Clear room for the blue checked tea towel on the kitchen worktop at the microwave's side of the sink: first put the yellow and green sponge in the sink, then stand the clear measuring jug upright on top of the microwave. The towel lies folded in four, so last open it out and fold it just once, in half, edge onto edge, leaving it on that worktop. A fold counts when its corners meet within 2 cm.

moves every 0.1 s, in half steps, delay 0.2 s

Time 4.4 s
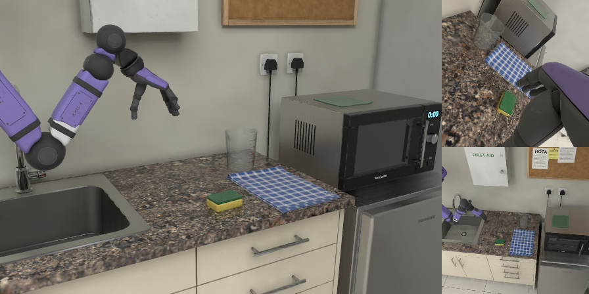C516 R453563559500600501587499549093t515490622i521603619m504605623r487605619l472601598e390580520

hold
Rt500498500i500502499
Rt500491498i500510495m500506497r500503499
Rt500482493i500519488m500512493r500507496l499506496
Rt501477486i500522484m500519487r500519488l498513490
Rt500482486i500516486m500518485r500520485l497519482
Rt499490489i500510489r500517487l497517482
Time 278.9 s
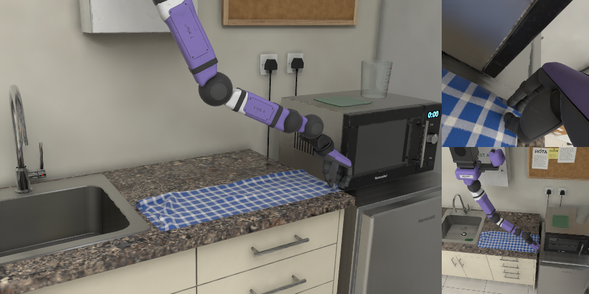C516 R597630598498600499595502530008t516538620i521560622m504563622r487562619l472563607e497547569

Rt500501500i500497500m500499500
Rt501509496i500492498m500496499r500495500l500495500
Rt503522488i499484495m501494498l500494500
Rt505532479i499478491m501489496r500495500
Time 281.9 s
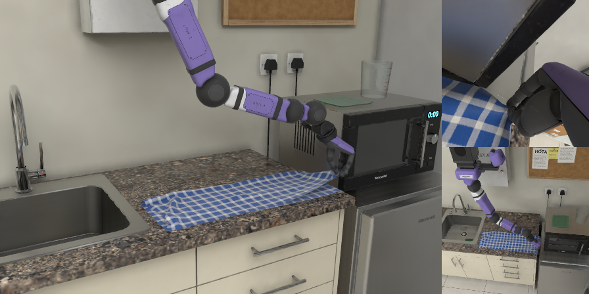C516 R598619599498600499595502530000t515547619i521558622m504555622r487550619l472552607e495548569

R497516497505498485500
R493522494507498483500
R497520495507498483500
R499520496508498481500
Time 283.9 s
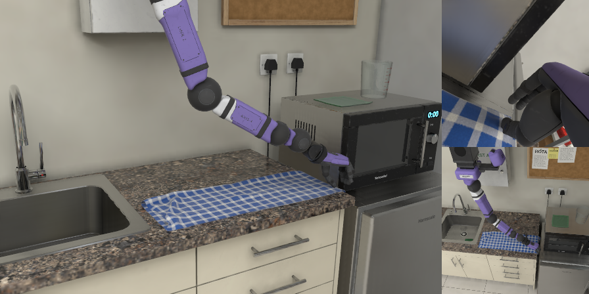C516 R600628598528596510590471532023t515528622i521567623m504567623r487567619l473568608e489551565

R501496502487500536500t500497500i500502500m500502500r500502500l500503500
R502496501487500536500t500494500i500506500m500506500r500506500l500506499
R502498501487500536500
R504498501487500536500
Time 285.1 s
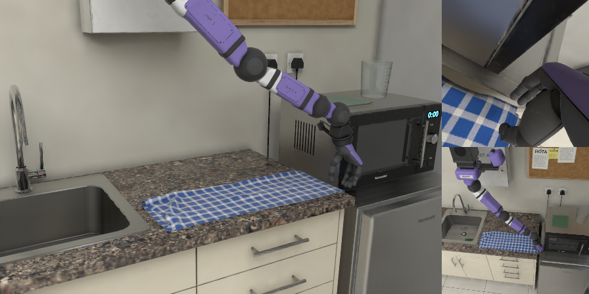C516 R600627599467594489589534531040t515520622i521575623m504575623r487576619l473577607e522531575

hold
R496500499501496498500t500497500i500503500m500503500r500503500l500503500
R491498495501492496500
R486500492501492496500t500495500i500505500m500505500r500505500l500505499
R486502492501492496500t500497500i500502500m500502500r500502500l500502500
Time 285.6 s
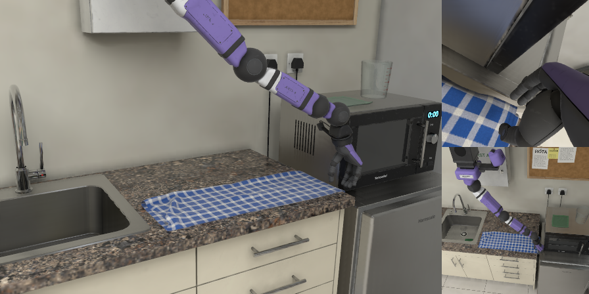C516 R600627599468594489589534532041t515520622i521576623m504576623r487576619l473578607e521531574

R487504494501492496500t500494500i500505500m500505500r500505500l500505499
R486506492501492496500t500496500
R488506492t500494500i500506500m500506500r500506500l500505499
R488508492501498498500
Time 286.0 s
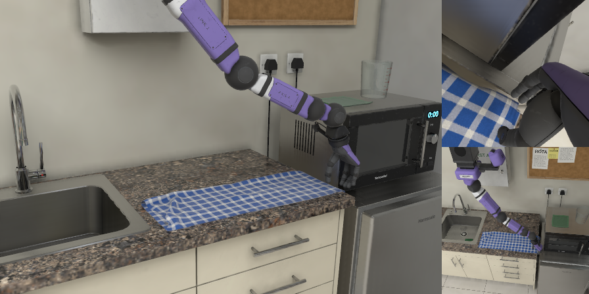C516 R597627597472595488587531537050t515515622i521580623m504580623r487580619l473582606e515537572

R493510496l500502499
R493512496
R498512499
R498514499
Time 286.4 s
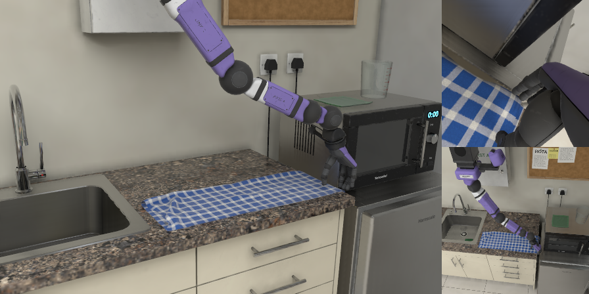C516 R595629596474596487587529540061t515510622i521586623m504586623r487586619l473587605e511539571

R500514500
R500512500
R505506504
R512500508
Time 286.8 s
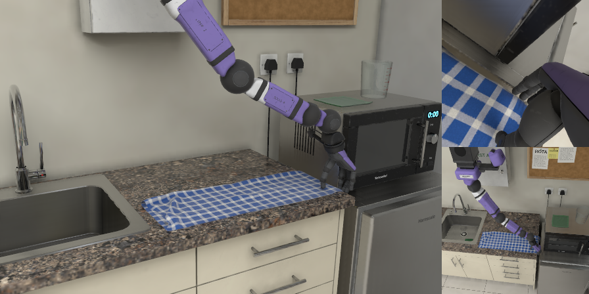C516 R595632596473596487587529540062t515509622i521586623m504586623r487586619l473587605e513539571

R518488510
R516478509
R511466505
R501462502
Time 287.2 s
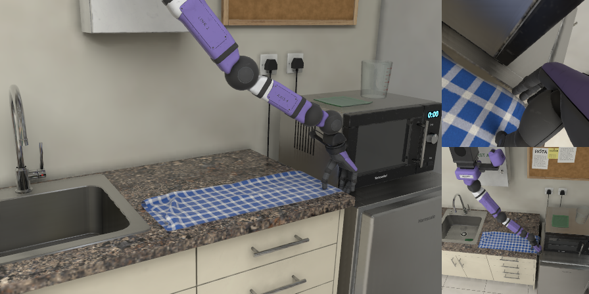C516 R597632597473596487587529539062t515509622i521586623m504586623r487586619l473587605e516536572

R498474499
hold
hold
hold
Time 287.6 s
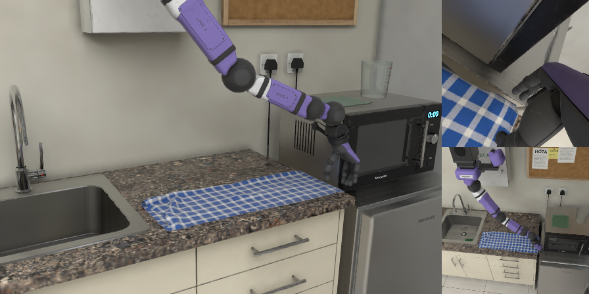C516 R598625597474596487587529540062t515509622i521586623m504586623r487586619l473587605e513538571

R493484496502500492500t500501500i500499500m500499500r500499500l500499500
R482468490503500484500t501507499m500498499r500498500l500498501
R463464485504500480500t500502500m500497500
R453464484504502478500t500505500m500498500r500497500l500498501
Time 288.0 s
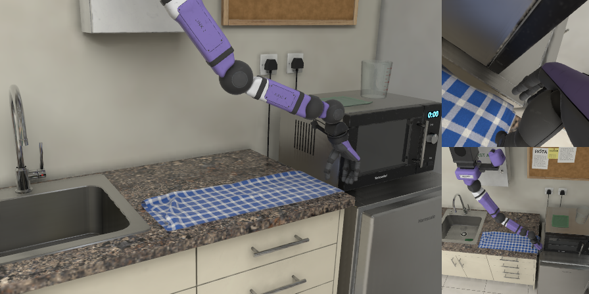C516 R597623597477597488588526540061t515510622i521586623m504586623r487586619l473586605e511539571

R429476479504504480500t501517497i500492500m500495499
R405492476503504484500t500501500i500497500m500497500r500497500l500498501
R390504475503504489500
R389506475502504492500t499493502i500499500m500498501r500497500l500497501
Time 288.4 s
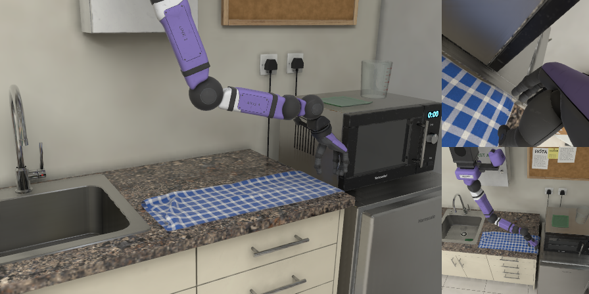C516 R586617593491599491591512539045t515521621i521581623m504581622r487583619l473584606e490550566

R389506475501504496500t500503500m500498500
R390506475501504498500t501517497i500491500m500495499r500497500l500497501
R392508476501504502500t500501500i500499500m500499500
R392508476t500497500m500498500r500497500l500498500
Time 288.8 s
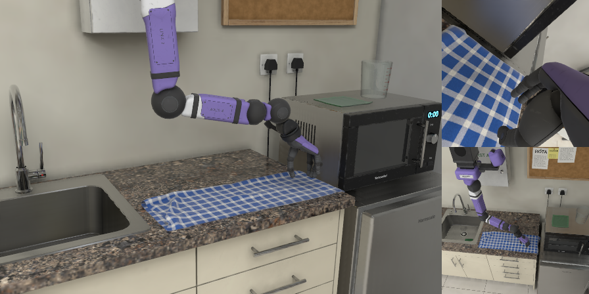C516 R564618589496600492593507536046t515518622i521580623m504579623r487580619l472581607e464555561

R394506477498502506500i500501499
R392506476498502508500i500497499m500501500r500497500l500498500
R394506477500502508500t501510498i500491499m500498499
R400506478500502508500t500501500i500498500m500498500r500499500
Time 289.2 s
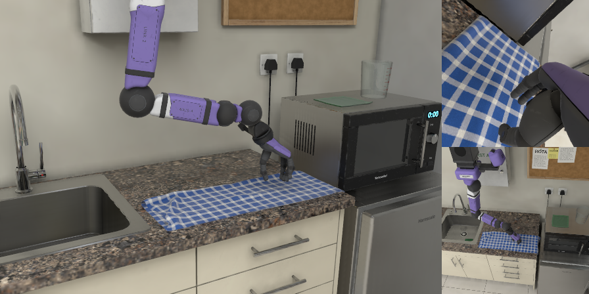C516 R542619584493599492593509534043t515519622i521578623m504577623r487577620l473579607e443554557

R435504487498502506500t501511498i500495500m500496500
R476502495t499496501i500503500m500499500
R500500500
Rm500501500
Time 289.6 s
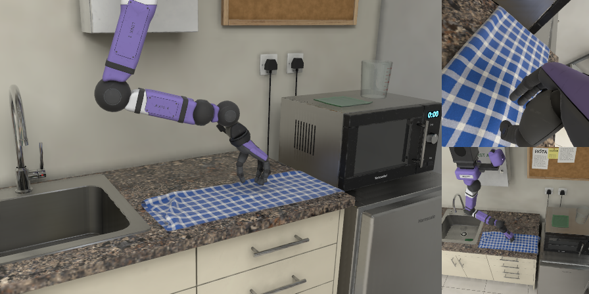C516 R525620580488599492593514533032t516526621i521572623m504574623r487576620l472578607e427549554

hold
B494500500
B485500500
B472500500
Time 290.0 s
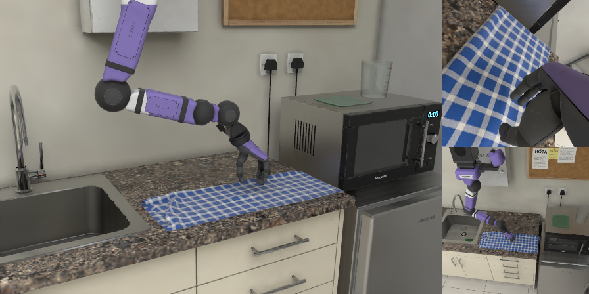C516 R525620580488599492593514533039t515520622i521575622m504575622r487576620l472578607e427549553

B461500499
B451501499
B443501499
B437501500
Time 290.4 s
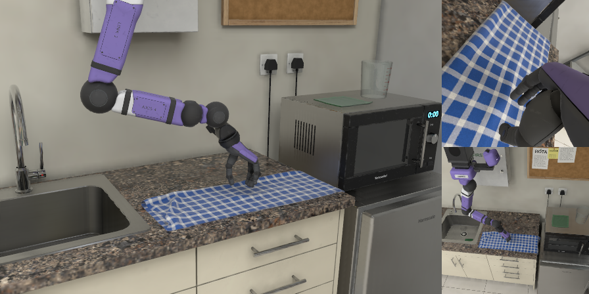C516 R515620574488599492593514533040t515520622i521575622m504575622r487576620l472578607e419549548

B432501500
B430501499
B429500499
B430500499
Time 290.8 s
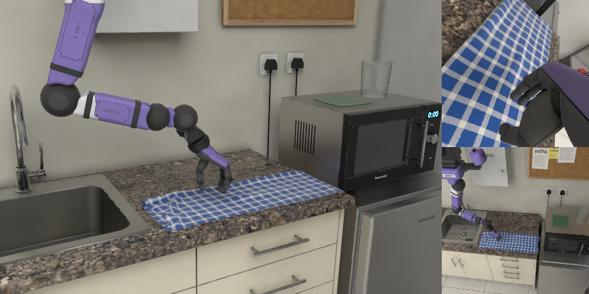C516 R492620561488599492593514533040t515520622i521575622m504575622r487576620l472578607e397549536

B434501499
B439501499
B446500500
B454500500
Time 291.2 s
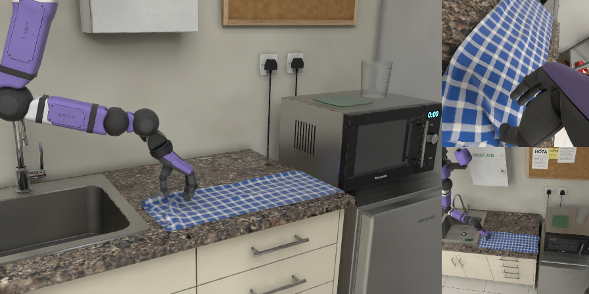C516 R467620547488599492594514532040t515520622i521575622m504575622r487576620l472578607e372549522

B465501500
B476501499
B488500500
hold
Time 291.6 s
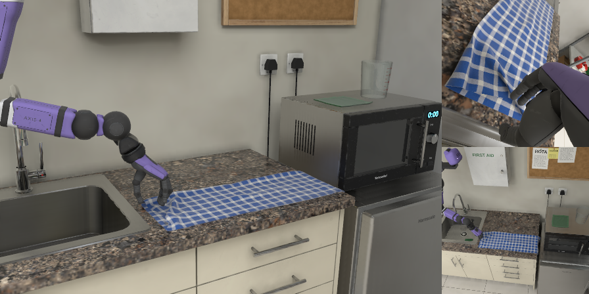C516 R452620539488599492594514532040t515520622i521575622m504575622r487576620l472578607e355549513

hold
hold
hold
hold
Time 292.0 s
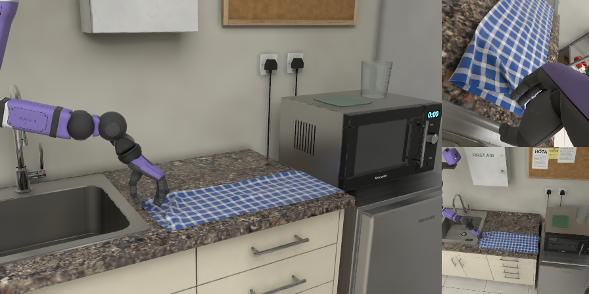C516 R450620538488599492594514532040t515520622i521575622m504575622r487576620l472578607e352549511

R500530500
R498556499
R498558499
R498538499500498500500
R496518499
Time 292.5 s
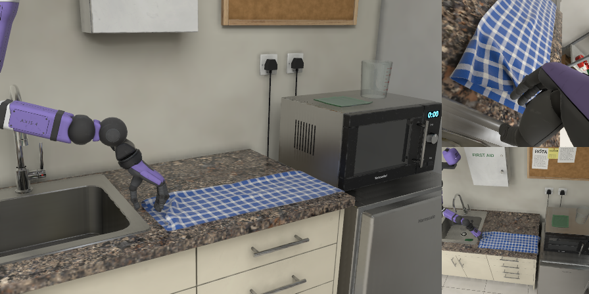C516 R450625538488599492594514532040t515520622i521575622m504575622r487576620l472578607e353549511

R489506495
R482504490i500500501
R482504490
R481504492m500500501
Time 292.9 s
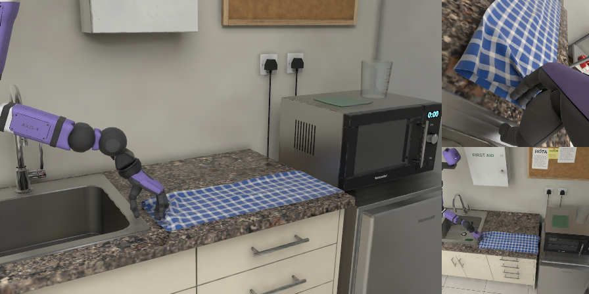C516 R450630537488599492593514533040t515520622i521575622m504575622r487576620l472578607e354550512

R480504492
R478504489
R480504490
Ri500498500
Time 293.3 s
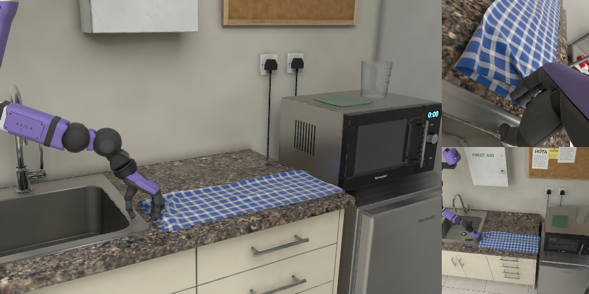C516 R447630536489599492593513533041t515520622i521576623m504575623r487576620l472578607e351548512

Rm501500500
Ri500498499
hold
R494504498m500501500
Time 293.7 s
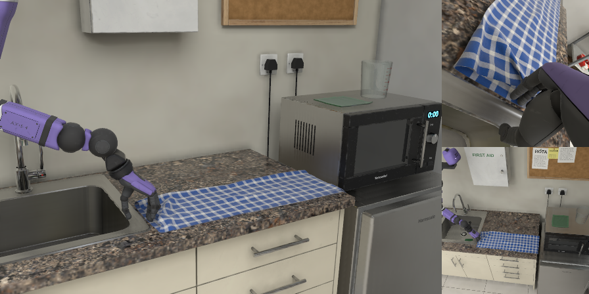C516 R445630535489599492593513533040t515520622i521576623m504575623r487576620l472578607e349548513

R492504498
R490504497
R492500498i500501500
R495494496
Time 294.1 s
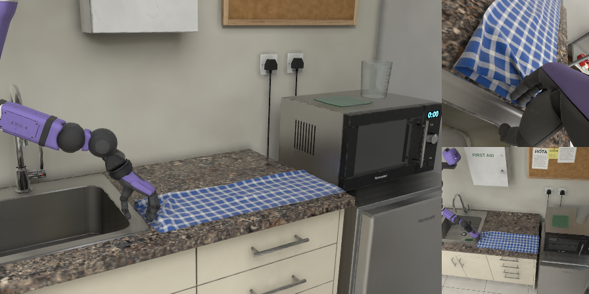C516 R445630535489599492593513533039t515520622i521574622m504575623r487576620l472578607e348548513

R499478496
R504462495
R512458489
R520466483498500499500t500499500i500501500m500501500r500501500l500501500
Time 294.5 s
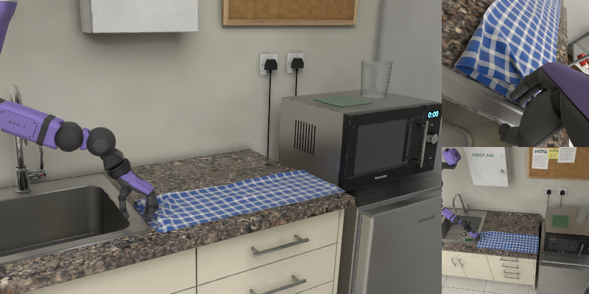C516 R444628534488599492593514533040t515520622i521575622m504576623r487576620l472578607e347547514

R536476471495500496500
R547484462492498493500t500498500i500502500r500502500l500501500
R553488457490498493500m500501500l500501500
R553490455490498493500t500498500i500502500m500502500r500502500l500502500
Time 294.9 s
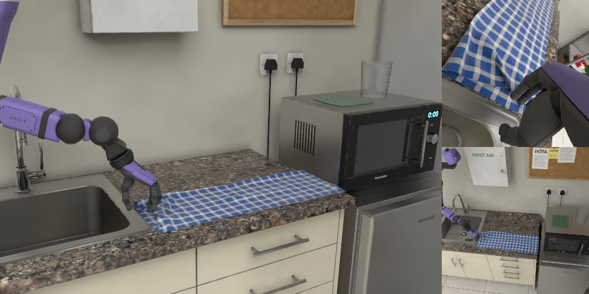C516 R447621530489599490593513533041t515519622i521576622m504576623r487576620l472578607e348548518

R553488455490500493500l500501500
R550490459492500493500
R531494474493500496500
R514498489
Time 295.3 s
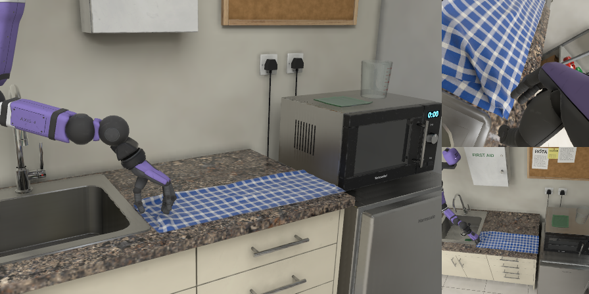C516 R458619521495598483594511533045t515518622i521577622m504578623r487578620l472580607e355550522

hold
hold
R511476491502504501500t500497501i500503501m500502500r500503500l500503499
R521452479502508499500t500496501i500504501m500504500r500504500l500504499
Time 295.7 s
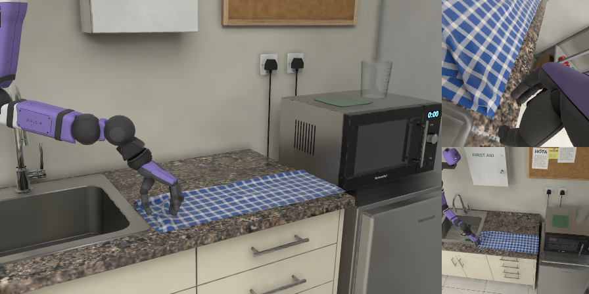C516 R463618517496598480594510533046t515517622i521578622m504578623r487578620l472580607e358551522

R531436472502510499500t500495500i500505500m500505500r500505500l500505499
R527438473502510499500
R530438471502510499500t501495500i500505500m500505500r500505500l500504499
R529440473502510499500
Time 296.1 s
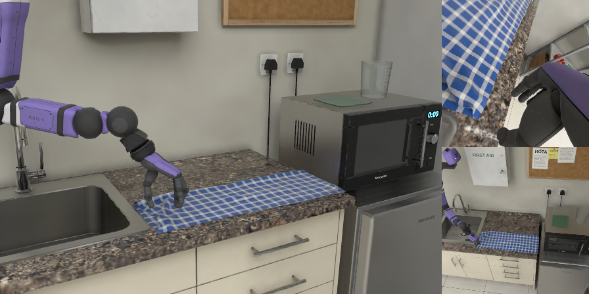C516 R466610514496598482595509529053t514514622i521582623m504582623r487582620l472584606e361552523

R529440473502510499500t500494500i500505500m500505500r500506500l500505498
R528440475502508499500r500504500l500503499
R523448478502508501500t500494500i500505499m500505500r500505500l500505498
R520456481502508501500t500496500l500503499
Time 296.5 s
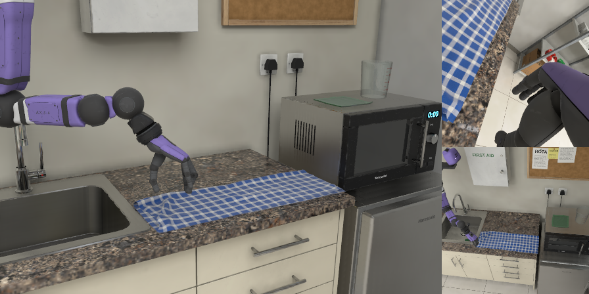C516 R472598509496599484597508522063t515509622i521587623m504587623r487587620l472588605e369554524

R517464484502506501500
R512476487502504501500
hold
hold
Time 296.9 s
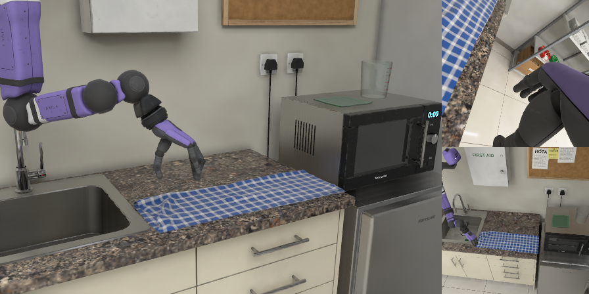C516 R476588505496599485598507517073t515503622i521592622m504591623r487592620l472592603e381555520

hold
hold
hold
hold
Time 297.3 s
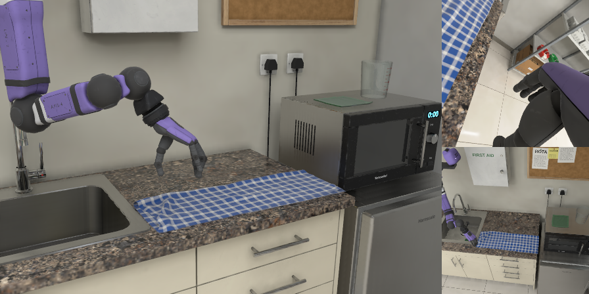C516 R477587504495599485598507516073t515503622i521592622m504592623r487592620l472592603e385555518

hold
hold
hold
hold
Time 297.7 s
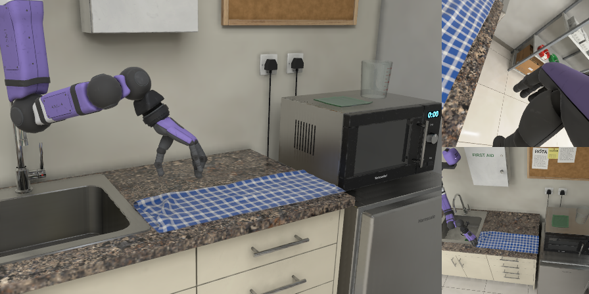C516 R477587504495599485598507516073t515503622i521592622m504592623r487592620l472592603e385555518

hold
hold
